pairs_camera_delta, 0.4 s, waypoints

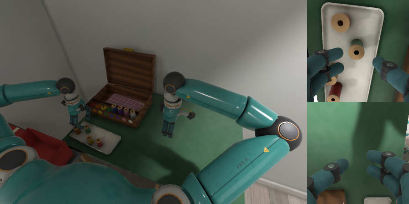R 72 114 637, 3 73 68, -38 63 -67, 24, tips 0 -21 146, 12 20 146, -12 20 147. L -364 105 807, 2 73 68, 39 -63 67, 40, tips 0 29 146, 12 -28 147, -12 -27 146. Base. Camera 1479, -3 -73 -68

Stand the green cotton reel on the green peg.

R: position x=+0 y=+0 z=+0 grip=-1 thumb thumb_x=+0 thumb_y=+0 thumb_z=+0 index index_x=+0 index_y=+0 index_z=+0 middle middle_x=+0 middle_y=+0 middle_z=+0 | L: position x=+1 y=+32 z=+30 rotation rx=+0.1 ry=-0.4 rz=-0.4 thumb thumb_x=+0 thumb_y=+0 thumb_z=+0 index index_x=+0 index_y=+0 index_z=+0 middle middle_x=+0 middle_y=+0 middle_z=+0 | base forward=+0 left=+0 turn_left=+0.0
